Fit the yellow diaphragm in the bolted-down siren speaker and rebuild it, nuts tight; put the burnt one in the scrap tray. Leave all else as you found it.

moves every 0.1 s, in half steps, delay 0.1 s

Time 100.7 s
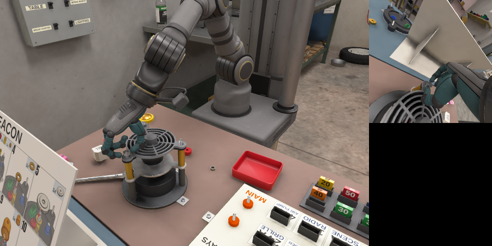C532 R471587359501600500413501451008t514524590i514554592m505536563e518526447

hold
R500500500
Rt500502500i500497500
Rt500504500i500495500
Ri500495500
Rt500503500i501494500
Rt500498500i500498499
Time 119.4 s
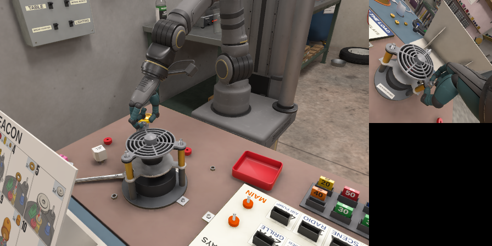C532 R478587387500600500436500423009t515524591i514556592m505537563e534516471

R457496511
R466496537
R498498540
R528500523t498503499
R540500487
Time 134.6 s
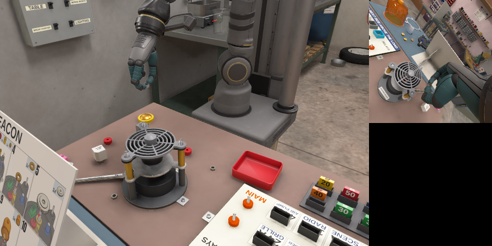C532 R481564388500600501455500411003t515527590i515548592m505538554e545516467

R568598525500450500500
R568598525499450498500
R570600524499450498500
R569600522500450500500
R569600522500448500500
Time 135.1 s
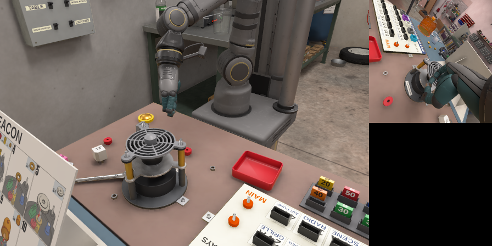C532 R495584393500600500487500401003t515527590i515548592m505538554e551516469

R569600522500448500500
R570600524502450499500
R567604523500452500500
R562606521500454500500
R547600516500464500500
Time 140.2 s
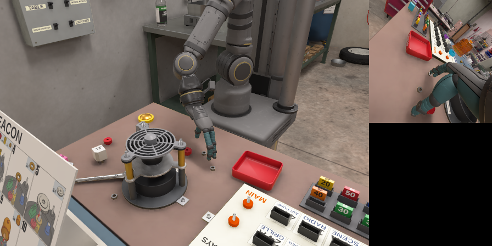C532 R514610399500600501534501406081t513490603i520589604m505589605e543516468

R487404490498510501500t500516501i500486501m500487500e562504516
R480380485500518500500t500514500i500488500m500488500e566506515
R470374476500528500500t500513500i500489500m500488500e556506508
R461382467500536500500t500506500i500489500m500488500e536506502
R452402460500544500500i500500499m500499500
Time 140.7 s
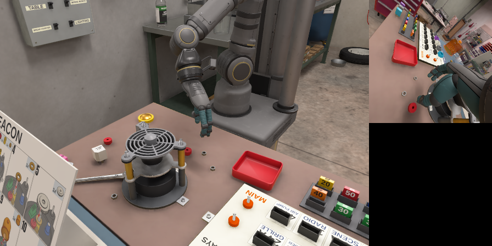C532 R510591396500600501524501403048t513511604i520571606m505572605e553517471

R447422455499548498500t500506500i500499500m500499500
R445442454499550498500t500501500i500497500m500498500
R444456453498552501500i500498500m500498500
R444468453498552501500t500504500i500495500m500496500
R444474453498552501500t500501500m500497500
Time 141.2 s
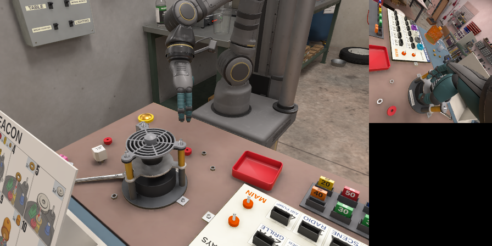C532 R500577388500600501492501400041t513514604i520567605m505567605e553517469

R444478453500552500500t500503500i500498500m500498500
R443480451500554500500t500499500i500499500m500498500
R443482451500554500500
R443486451498554501500
R446500452496552502500
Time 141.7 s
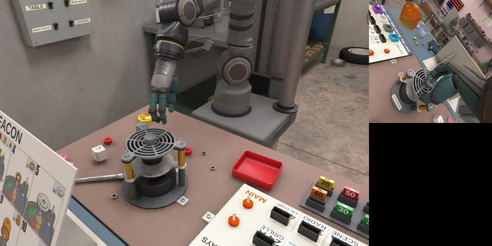C532 R490574378501600502458502409036t513516604i520564605m505564605e544516466

R450514457496548502500
R463530466496534502500
R476540480
R488544492
R495544498
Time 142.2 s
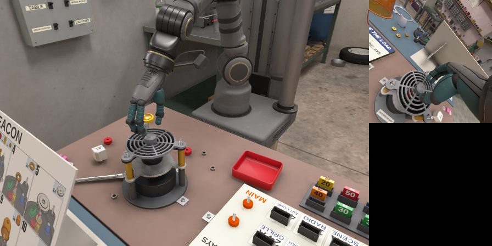C532 R482578371500600500437500423036t513515604i520564605m505564605e530518463

R498532501500502500500
hold
R498508501
hold
hold
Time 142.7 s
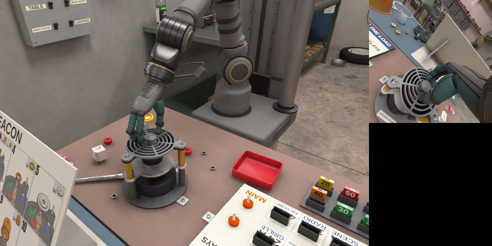C532 R482583371500600500436500423036t513515604i520564605m505564605e528518463

hold
Rt500502500i500497500m500497500
Rt500504500i500495500m500495500
Ri500495500
Rt500504500i500495500m500495500
Rt499504500i500495500m500495500
Ri500495500m500495500
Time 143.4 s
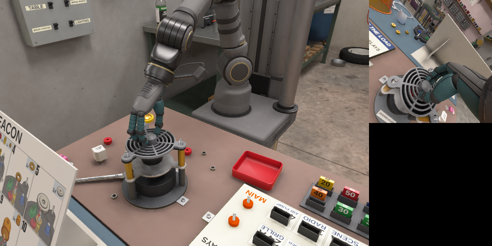C532 R482583371500600500436500423028t513519604i520559605m505559605e528518463

Rt500504500i500495500m500495500
Rt500499500i500500499m500495500
Rt500503499i500498499m500499499
Rt501510498i499495499m500497498
Rt501513497i499493499m500496498
hold
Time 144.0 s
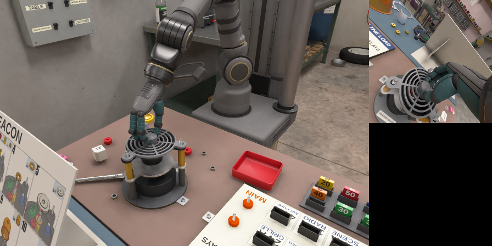C532 R482583371500600500436500423021t513521604i520556605m505554605e528518463

Ri499493498m500495498
hold
Rt501512497
Rm500495498
Rt501513497
Ri499493498m500494498
hold
R500498500t501514496
R500484500i499492498
R500468500
R498456501t502515496
R496450506
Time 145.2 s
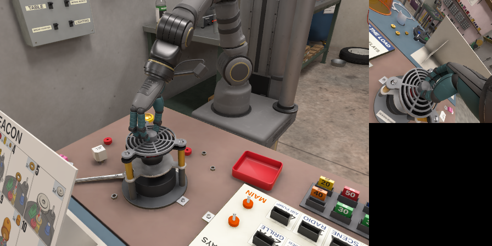C532 R482580371500600500436500423020t513522604i521555605m506554605e529518463

R481454526500494500500
R464460553500490500500
R444472582500484500500
R431484601500480500500m499493498
R424500610500478500500t502516495i498491497m499493497
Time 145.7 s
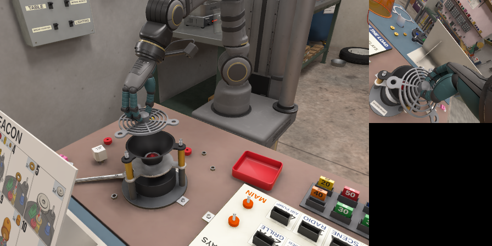C532 R477573380500600500440500420020t513522604i521555605m506554605e534517465

R423518613500478500500
R431546605500480500500
R439574590498482501500
R454602569500486500500
R467620550e445508520
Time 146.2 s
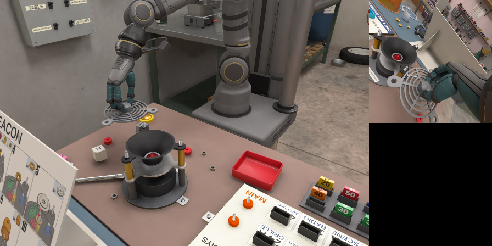C532 R463580399501600500452500413020t513522604i520555605m505553605e536516467

R481622530
R490614517501496502500
R496598506501498502500
R499584503
R500572500
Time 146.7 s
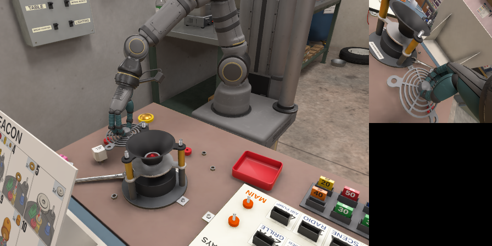C532 R460602405500600500454500411019t513522604i520555605m505553605e525518471

R500562500
R500550500
R500536500
R498522501
hold
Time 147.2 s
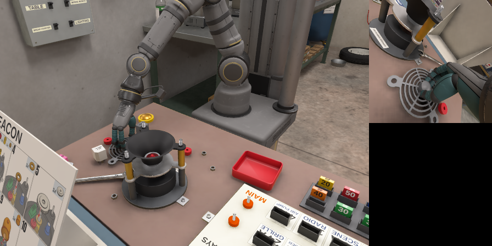C532 R460613405500600500454500411019t513522604i520555605m505553605e518521472

Rt500516496
hold
hold
Rt501508498i499496499m500497499
Rt501500500i500501500m500499500
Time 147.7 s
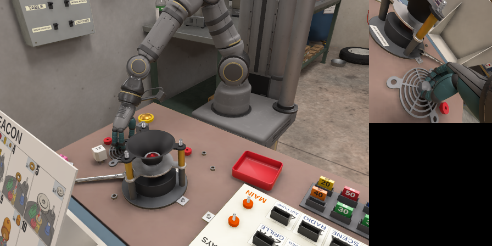C532 R459614405500600501454500411020t512522604i520555605m505553605e516522472

Rt501499500m500501500
Rt501499500i500502500m500502500
Rt500499500i500502500m500502500
Rt500498500i500503500m500503500
Rt500494500i500506500m500508500
Rt500495500
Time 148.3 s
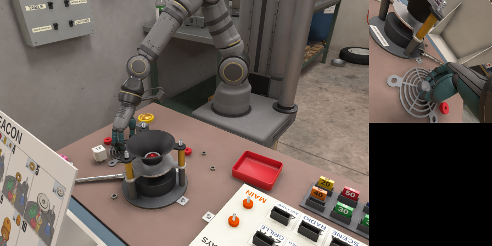C532 R459614405500600501454500411025t513519605i520558605m505556605e517522472

hold
Ri500502500
hold
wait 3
R500480500t500502500i500498500m501498500
R499460498t500506500
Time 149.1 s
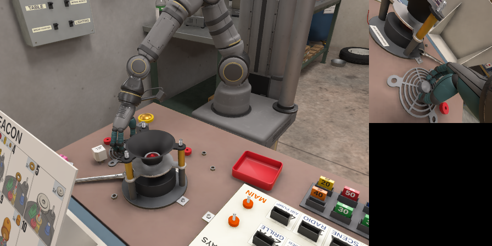C532 R459613405500600501454500411036t513515605i520564605m505563605e517522472

R499430494501506497500t500503500i500498500
R501414487501514493500t500503500i500498500m500499500
R503410477504526489500t500508498i499495499m499495499
R504418470507534486500t500502500i500499500m500499500
R503432463510540483500t500507498i499497499m500497499
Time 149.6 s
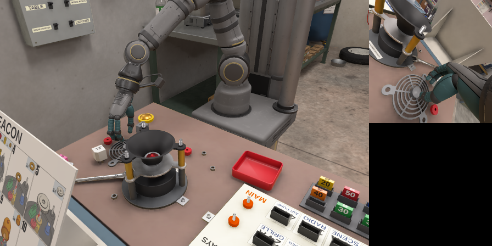C532 R460601403503600501449502414028t513520604i520560605m506561605e524519470

R504444461511544480500t500497501i500500501m500501501
R504456459511548480500
R504464459511548480500
R502470460509548481500
R502474460509548481500
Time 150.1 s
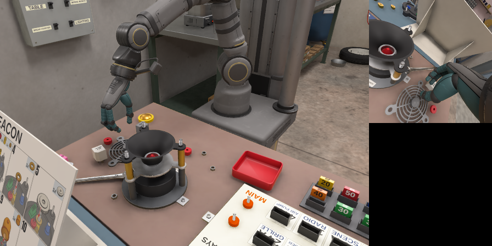C532 R461590396516599505428516432027t513520605i520559606m505560606e525519465

R504478459509548481500
R504480459511548480500
R504480461511548480500
R504480461511548480500
R504482461509548481500
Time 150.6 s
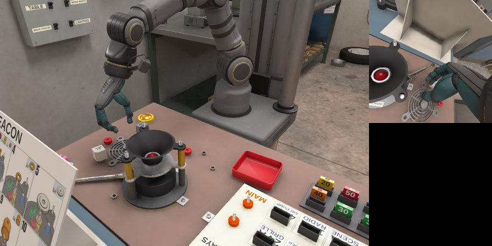C532 R463586388531595504414530459027t513520605i520559606m505560606e519522459

R506482460509548481500
R507484462509548481500
R509486461511546480500
R511492460511546480500
R515500460511544480500
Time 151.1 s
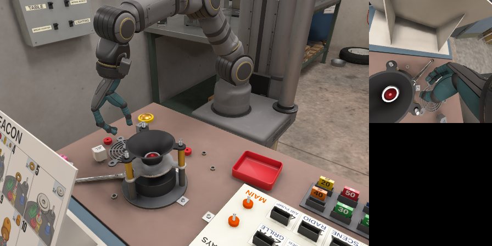C532 R465582380544590498411544491027t513520605i520559606m505560606e513528450

R522514466508538483500
R528526474506526489500
R528534483504516494500
R526538490
R524538494
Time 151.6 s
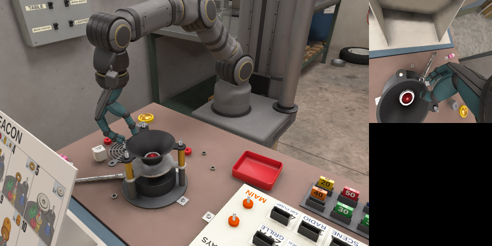C532 R469585374552585492416552513027t513520605i520559606m505560606e510533443

R523534497
R516524497
R509514500
hold
hold
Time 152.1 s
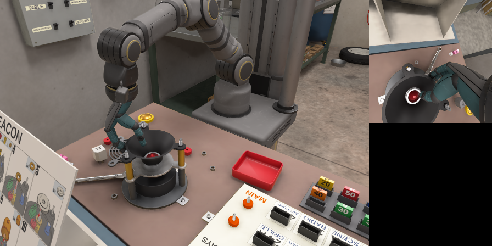C532 R473591373552585491416553515027t513520605i520559606m505560606e511532443

hold
Rt500504500i500495500m500496500
Rt500506500i500493500m500494500
hold
Rt500505500i500493500m500494500
Rt500505500i500493500m500494500
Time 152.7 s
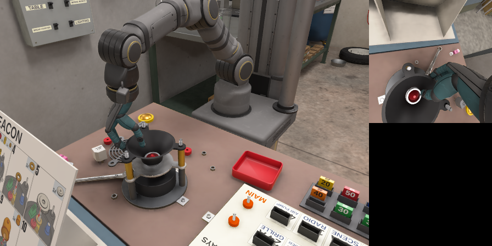C532 R473591373552585491416553515017t513524605i520553606m505555606e511532443

Rt500505500i500493500m500494500
Rt500505499i500492499m500494499
R500500500t500505500m500494499
Rt500505500m500494500
Ri500499499m500495500
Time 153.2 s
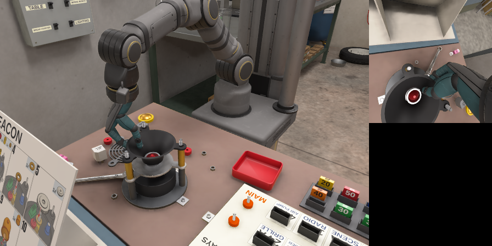C532 R473591373552585491416553515002t513531604i520544606m505547605e511532443

Rt500505500
Rt501514494i497491497m499494496
Rt503527485i495484493m499488491
Rt503527484i495483492m499487491
Rt504527485i495483492m499487492
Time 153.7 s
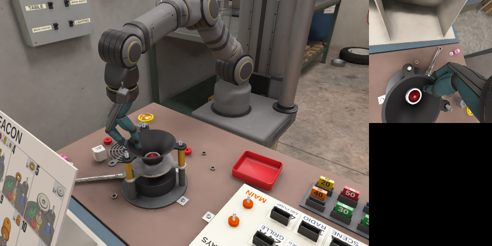C532 R473591373552585491416553515000t513535604i520543606m504543604e511532443

hold
hold
R500482500m498488493
R500466500
R500452500
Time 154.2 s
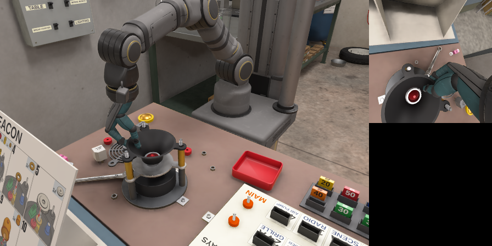C532 R473590373552585491416553515000t513535604i521542606m506542604e511532443

R500446500t504531482i494482491m497486491
R501440502t504529484i494483492m498487492
R502432505499496498500t504532480i494482490m497485490
R508420523499488498500t505536477i493480489m498483489e504486518
R513414544499476498500t506538475i493479488e512474536
